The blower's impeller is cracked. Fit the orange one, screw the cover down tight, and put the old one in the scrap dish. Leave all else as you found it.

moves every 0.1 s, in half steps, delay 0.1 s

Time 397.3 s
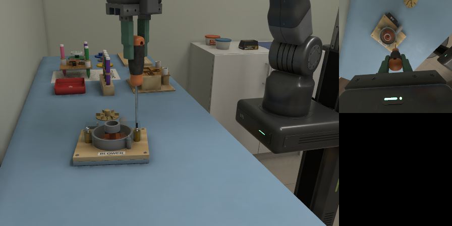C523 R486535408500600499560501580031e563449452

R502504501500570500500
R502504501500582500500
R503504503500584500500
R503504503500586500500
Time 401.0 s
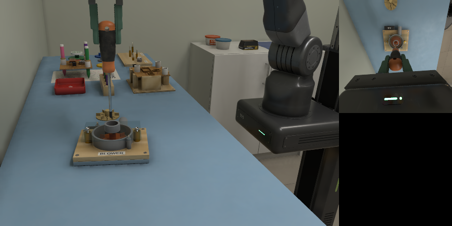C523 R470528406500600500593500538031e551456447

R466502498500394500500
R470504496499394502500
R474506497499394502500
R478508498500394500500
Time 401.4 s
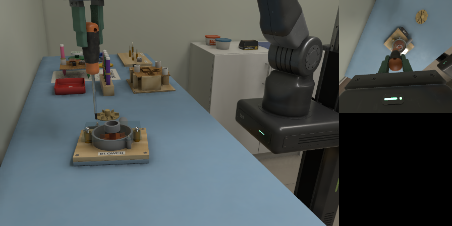C523 R462530405500600500528500596031e545461445

R484514500500394500500
R492516501499400502500
R499510502499436502500
R502502501500478500500
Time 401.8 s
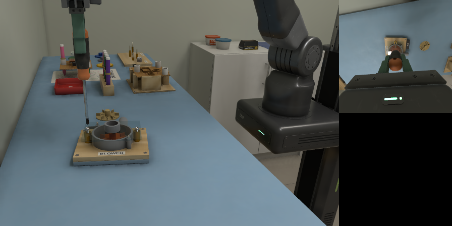C523 R459533405500600500464500593031e543463444

hold
hold
R502496501500500500500
R500498500
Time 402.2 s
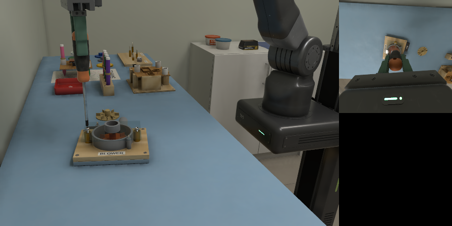C523 R459533404500600500461500592031e543463443

R500508500
R502514501500508500500
R502510504500546500500
R502506504500588500500
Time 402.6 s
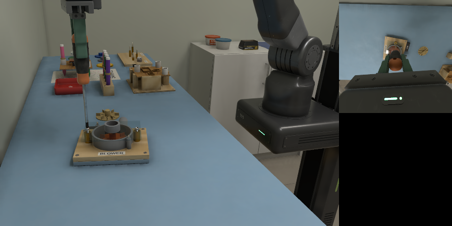C523 R459534404500600500474500597031e542463443

R500506503500606500500
R500506503501610498500
R502506501500612500500
R503506503500612500500
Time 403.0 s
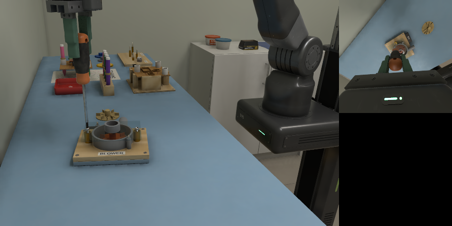C523 R459534405500600499562500579031e542463443

R503506503500612500500
R503506503500612500500
R503504503500610500500
R504504501500610500500
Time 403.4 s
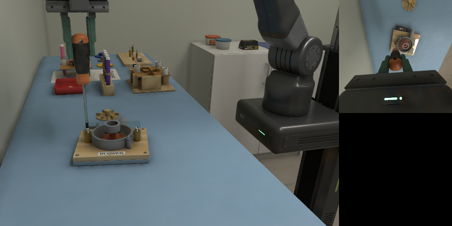C523 R459535405500600499598500518031e543463444

R503504500500612500500
R503504500500612500500
R502504501499612502500
R502504501499612502500
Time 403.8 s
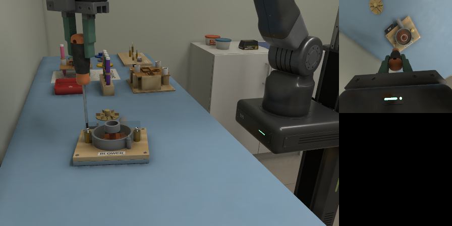C523 R460535405500600500572500430031e543463443

R503504500499610502500
R503504500499610502500
R502504501499612502500
R500504500499612502500
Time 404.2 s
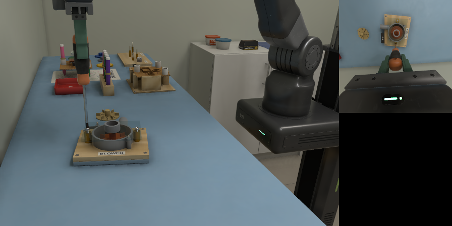C523 R460535404500600501507501400031e543463443

R500504500499612502500
R500504500499612502500
R500504500499612502500
R499504502500610500500
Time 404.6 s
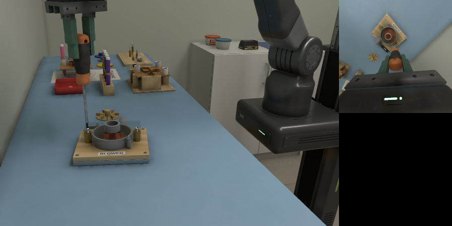C523 R460535404500600501430501428031e543463443

R499504502502610501500
R500504503500612503500
R500504503500612503500
R500504503500612500500
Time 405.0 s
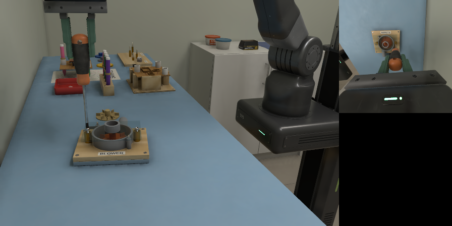C523 R460535404501600500400501503031e543464443

R499504502500612500500
R500504503502604501500
R500504503502564501500
R500504503500524500500
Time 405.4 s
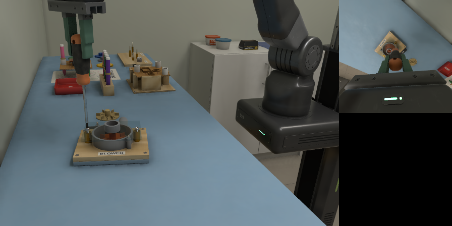C523 R459535404501600500426501567031e542464443

hold
hold
R502494501
R502486501502492501500
R503486503502452501500
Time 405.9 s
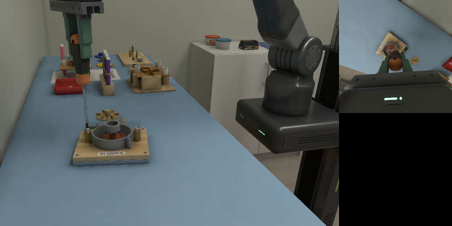C523 R459534404501600500426501567031e542464443

R503494503500410500500
R503498503498392499500
R503498503498388499500
R503498503500388500500
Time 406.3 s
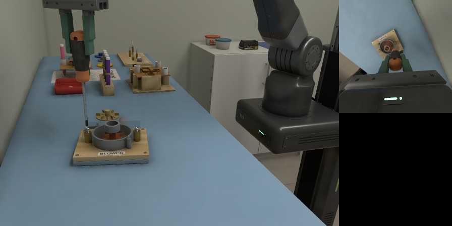C523 R459533404501600501400501507031e543463443

R503498503500388500500
R503496503500388500500
R503496503500388500500
R503498503500386500500
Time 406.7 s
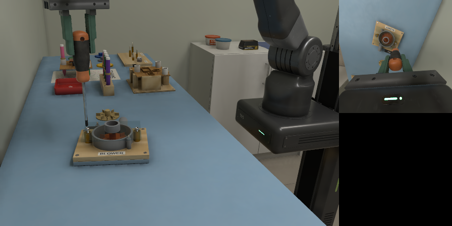C523 R460533404500600501429501429031e543463443

R500498503500386500500
R500498503500388500500
R502498504500388500500
R502498504500388500500
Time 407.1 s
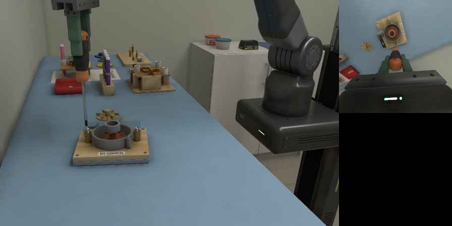C523 R460533404499600501507501400031e544463443

R502498504500388500500
R500498503500386500500
R500498503500386500500
R502498501500388500500
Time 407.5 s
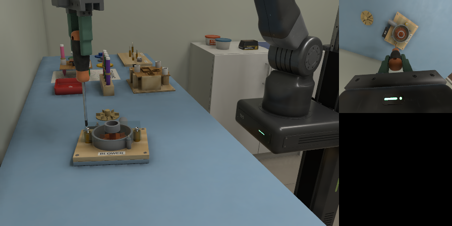C523 R460533405499600500580501440031e544462444

R502498501500388500500
R502498501500388500500
R500498503500388500500
R500498503500386500500
